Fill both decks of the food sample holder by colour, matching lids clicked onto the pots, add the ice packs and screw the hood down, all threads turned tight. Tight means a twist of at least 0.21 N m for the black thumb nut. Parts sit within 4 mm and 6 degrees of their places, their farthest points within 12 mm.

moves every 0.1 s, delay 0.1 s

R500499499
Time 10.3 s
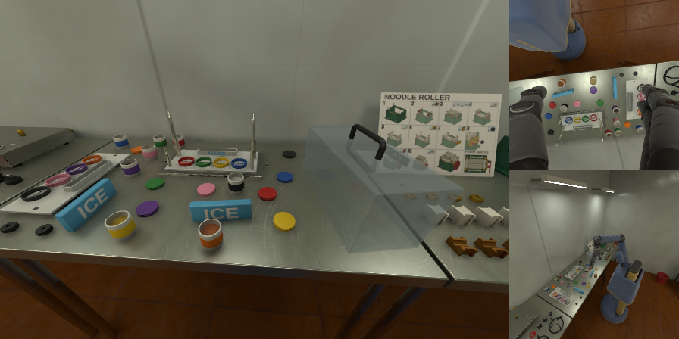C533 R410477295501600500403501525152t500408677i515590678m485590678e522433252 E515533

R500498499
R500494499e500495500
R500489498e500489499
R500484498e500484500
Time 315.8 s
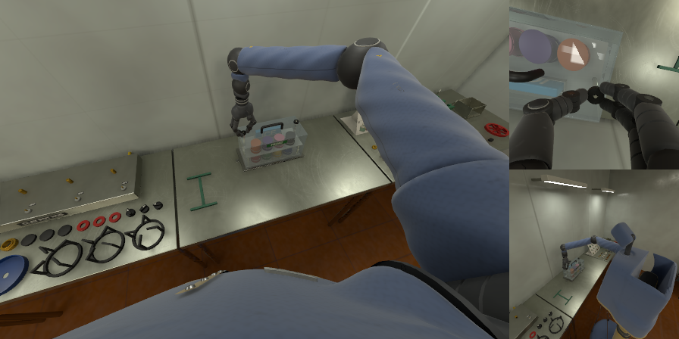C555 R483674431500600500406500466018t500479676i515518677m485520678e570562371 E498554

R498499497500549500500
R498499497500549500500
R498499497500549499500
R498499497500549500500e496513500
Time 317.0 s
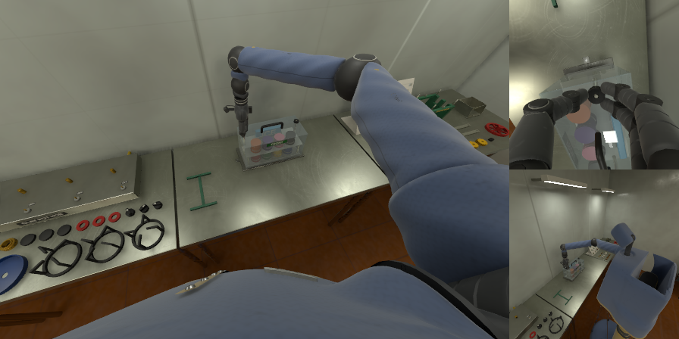C555 R482673430500600500500500600020t500479676i515520678m485522678e571571371 E498554

Rt500496500i500503500m500503500
R499498499500500500500t500494500i500506500m500506500
R499498499i500507500
R498498499500492500500t500496501e494492502
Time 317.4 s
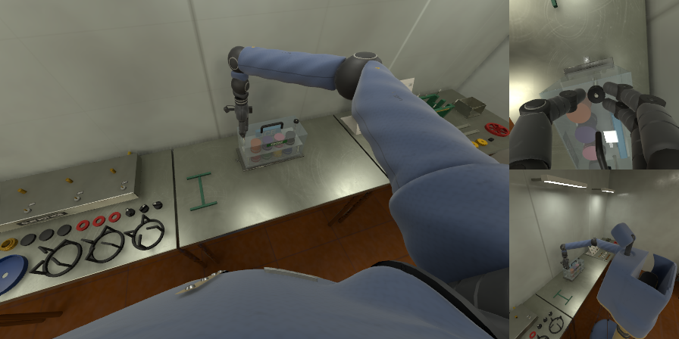C555 R483673430500600500500500600030t500474676i515525678m485527678e571570371 E498554

R499498499500473500500i500502500m500501500
R500497499500458500500e495485502
R500498499500452500500t500499500
R500498500500451500500
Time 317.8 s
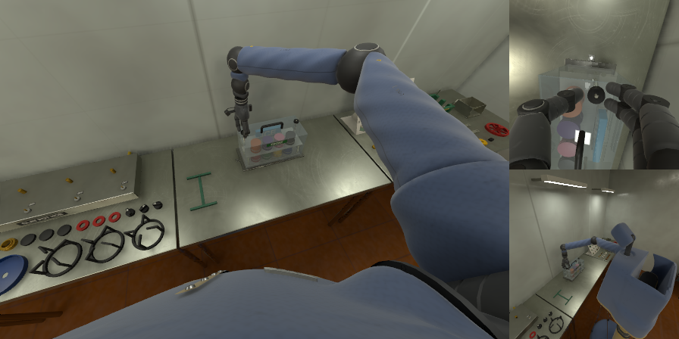C555 R483673430500600500456500590036t500471677i515528678m485529678e571565371 E498554

R500499499500450500500
R500498500500451500500e493485502
R499498500500451500500
R499498499500451500500
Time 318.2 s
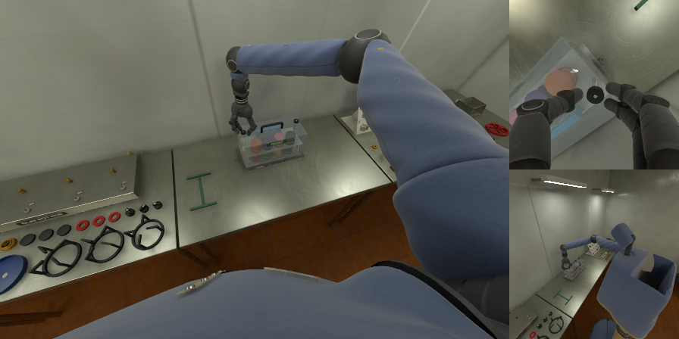C555 R483672431500600500407500537036t500470677i515528678m485529678e569557372 E498554

R499497499500450500500e492484501
R499499500500450500500
R498499500500449500500
R498499499500449500500e490483500
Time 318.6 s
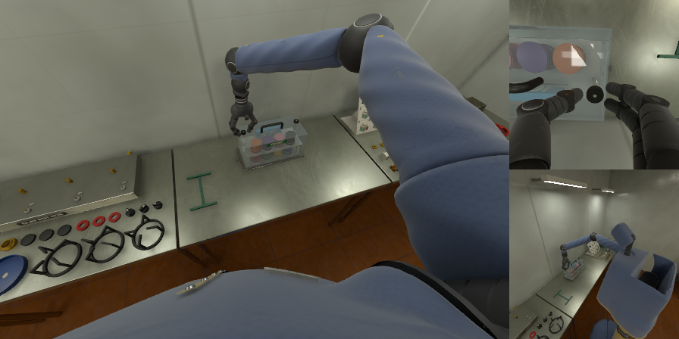C555 R483673431500600500407500463036t500470677i515528678m485529678e567551372 E498554

R499498500501449501500
R499498500500449500500
R498499499500449500500
R497498499500448500500e484482499
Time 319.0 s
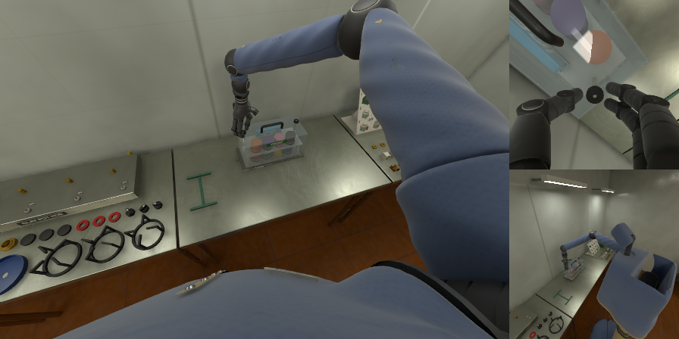C555 R483673431500600500459500409036t500470677i515528678m485529678e563543372 E498554

R498498498500448500500
R497498498500447500500
R498499498500447500500e483482497
R499498499501446501500
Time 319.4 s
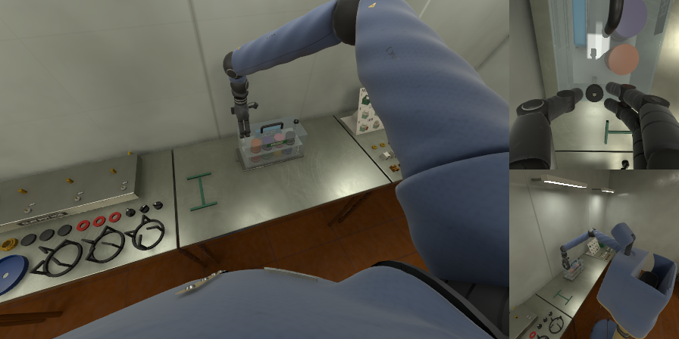C555 R482674431500600499537499407036t500470677i515528678m485529678e558534371 E498554

R498498498500446501500
R499499497500445500500e478481495
R498498498501444500500
R498498498501444500500
